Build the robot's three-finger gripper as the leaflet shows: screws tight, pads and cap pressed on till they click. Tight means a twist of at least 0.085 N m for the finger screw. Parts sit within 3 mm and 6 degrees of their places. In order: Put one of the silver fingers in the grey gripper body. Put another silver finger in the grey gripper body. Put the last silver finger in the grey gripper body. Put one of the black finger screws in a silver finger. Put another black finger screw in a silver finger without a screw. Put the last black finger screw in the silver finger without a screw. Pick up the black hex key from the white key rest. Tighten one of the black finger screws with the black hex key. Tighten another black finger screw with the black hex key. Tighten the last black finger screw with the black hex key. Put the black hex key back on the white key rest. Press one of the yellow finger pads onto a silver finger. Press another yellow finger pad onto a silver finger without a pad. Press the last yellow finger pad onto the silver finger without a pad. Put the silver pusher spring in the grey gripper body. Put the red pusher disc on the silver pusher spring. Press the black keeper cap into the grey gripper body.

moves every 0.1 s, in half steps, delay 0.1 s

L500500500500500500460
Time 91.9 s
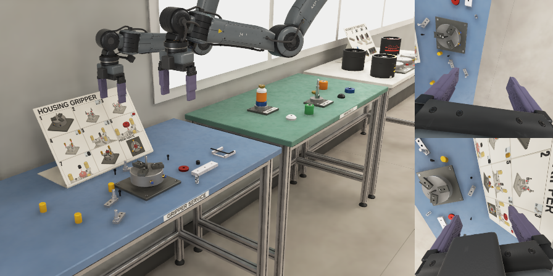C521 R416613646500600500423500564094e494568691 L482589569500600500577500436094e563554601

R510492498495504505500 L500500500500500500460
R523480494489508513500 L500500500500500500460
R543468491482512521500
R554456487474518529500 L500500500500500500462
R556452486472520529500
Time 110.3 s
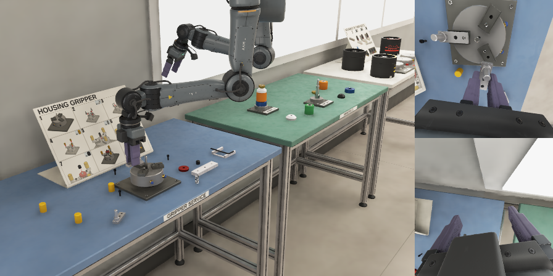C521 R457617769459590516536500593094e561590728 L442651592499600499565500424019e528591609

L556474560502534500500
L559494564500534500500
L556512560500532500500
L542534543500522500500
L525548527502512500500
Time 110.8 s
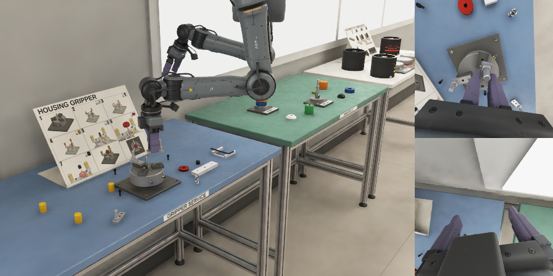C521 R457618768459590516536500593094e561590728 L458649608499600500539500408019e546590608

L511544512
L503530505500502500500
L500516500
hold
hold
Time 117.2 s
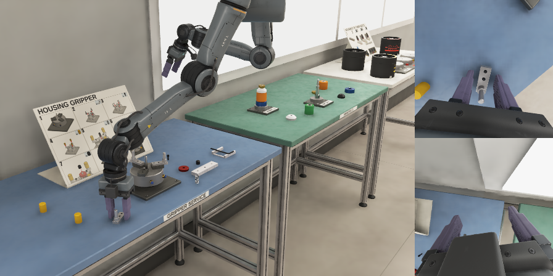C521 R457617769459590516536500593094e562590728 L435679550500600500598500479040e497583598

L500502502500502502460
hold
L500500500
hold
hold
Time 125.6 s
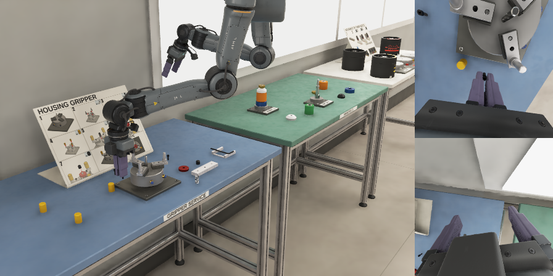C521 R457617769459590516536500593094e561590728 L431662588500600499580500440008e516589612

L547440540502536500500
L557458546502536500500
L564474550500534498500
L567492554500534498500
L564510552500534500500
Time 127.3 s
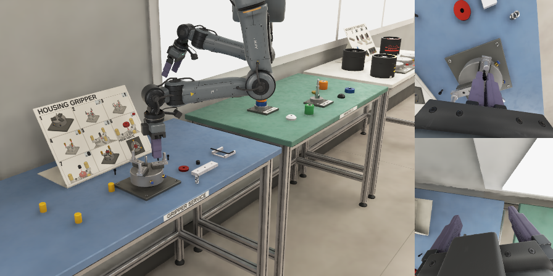C521 R457617769459590516536500593094e562590728 L459655609500600500535499406008e547590609

L499512502
L500510502
L500510500
L500512500
L500512500500500502500
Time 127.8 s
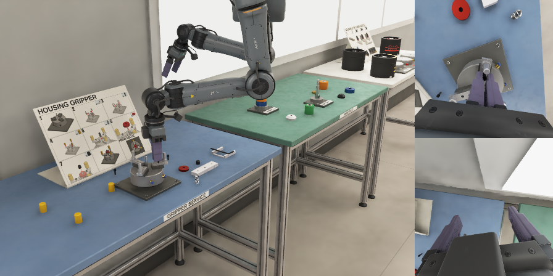C521 R457617769459590516536500593094e562590728 L459658610500600500535500406008e547590611

hold
L500502500
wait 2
L500500500500500500514
L500500500500500500511
hold
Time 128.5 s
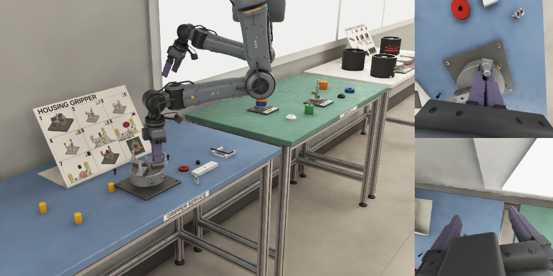C521 R457617769459590516536500593094e562590728 L459659610500600500535500406008e547590612

hold
hold
hold
L500492500
L498472500
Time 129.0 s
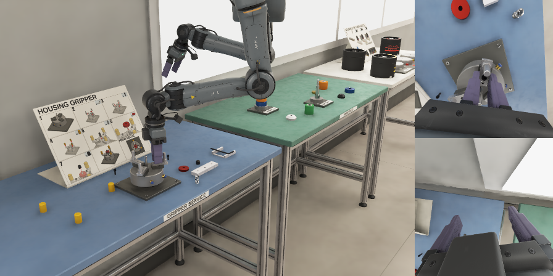C521 R457617769459590516536500593094e562590728 L459659610500600500535500406019e547590612

L486456503500502500500
L464450513500506500500
L438458525500510500511
L420478534500514500500
L410496536500518500500
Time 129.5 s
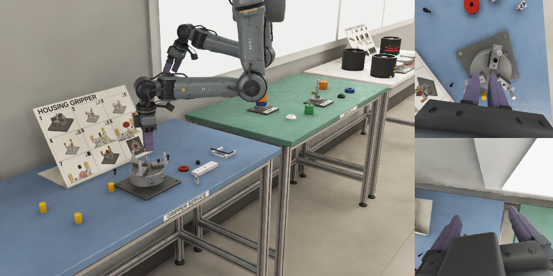C521 R457618768459590516536500593094e562590728 L451649613499600500531500405019e540590607

L407504539502518500500
L411514538502518500500
L422538534500518500500
L435562528500518500500
L450578523500518500500
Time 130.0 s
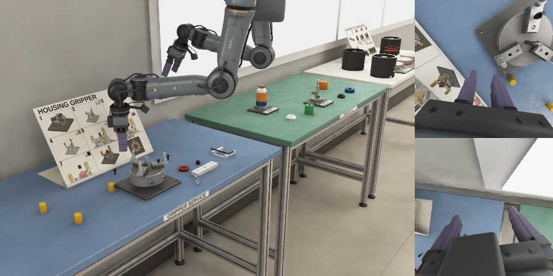C521 R457617769459590516536500593094e562590728 L425655624500600500513500401030e516589613

L463582515500516502500
L476576510500514502500
L487564505500508502500
L494546501
L498528500
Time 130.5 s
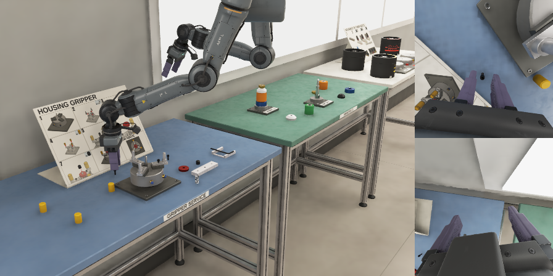C521 R457617769459590516536500593094e562590728 L417674627500600500501500400030e501585619

hold
L500502500
L502502500
hold
hold
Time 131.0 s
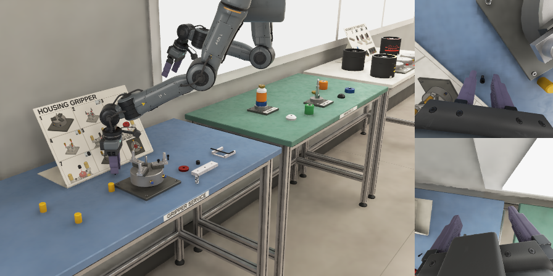C521 R457617769459590516536500593094e562590728 L417677627500600500501500400030e499584620

L502500501500502500500
L503502503500502500470
hold
hold
hold
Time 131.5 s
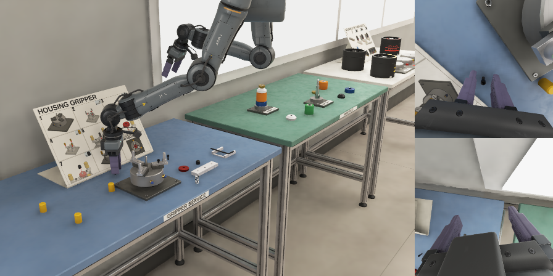C521 R457617769459590516536500593094e562590728 L418677628500600500500500400026e499584620

hold
hold
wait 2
R500498500 L500496500
R500486500e500486500 L500486500e498486500
R500470500e500468498 L500472500e498468500
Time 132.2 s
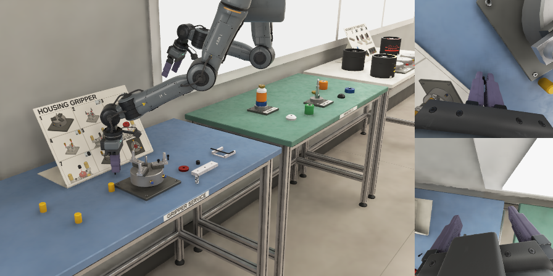C521 R457617769459590516536500593094e562590728 L418677628500600500500500400009e499584620

R498456500e500458500 L498456500e500458500
R500450500e499458502 L500448500e504460499
R500452500e499460502 L502452500e504460499
R500456498e500460500 L502458500e500460500
R500458500e500460500 L500458500e498458500
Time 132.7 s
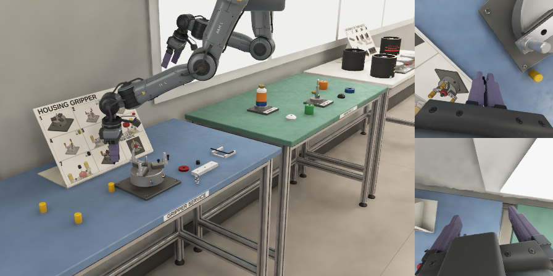C521 R457606769459590516536500593094e561580729 L418665628500600500500500400009e500574620

R500466500e501458498 L500466502e494456501
R500482500e503468495 L500480500e490464500
hold
hold
hold
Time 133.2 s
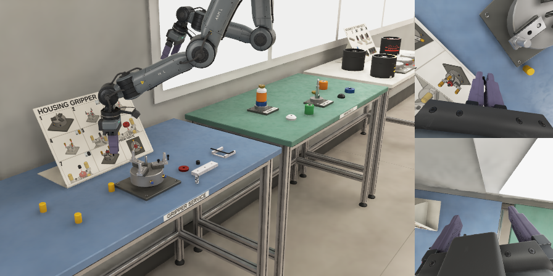C521 R457599769459590516536500593094e562571728 L418658628500600500500500400009e499565620

hold
L502498500500502500500
L511486493500508500500
L521470487498514500500
L532454480498520500500
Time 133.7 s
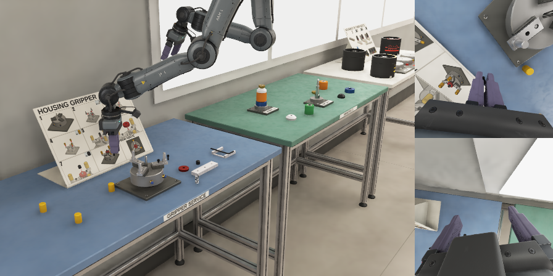C521 R457599769459590516536500593094e562571728 L419657627500600500497500400009e501566619

L543446473500526498500
L555450466500530498500
L565460461500532500500
L568486459500534500500
L564514460500530498500
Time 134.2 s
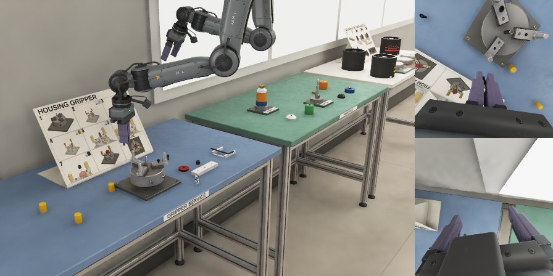C521 R457599769459590516536500593094e561571728 L429645620500600499476499403009e520571612

L545538473500518498500
L523550486500508500500
L507542496
L501528498
L500514498
